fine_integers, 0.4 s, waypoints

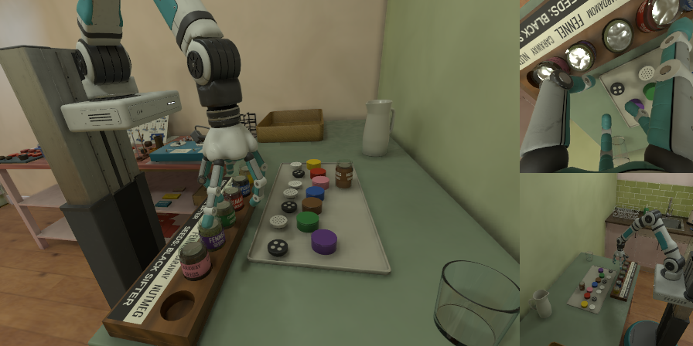R 507 -274 156, 3 0 -100, 99 11 4, 64, tips 0 -40 146, 110 -36 132, 24 33 146, -24 33 146, -110 -35 132. Base. Camera 646 -690 390, -19 90 -40, 98 17 -9
50730,-27398,15561,20752,23270,407,6449,0,-3996,14629,10970,-3558,13210,2358,3280,14614,-2358,3278,14641,-11018,-3542,13179,0,0,0

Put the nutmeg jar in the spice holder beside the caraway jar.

60074,-15576,14639,20761,23292,375,6481,0,-3918,14629,11313,-3651,12862,2293,3211,14599,-2333,3232,14632,-11305,-3637,12893,-1,-2,0
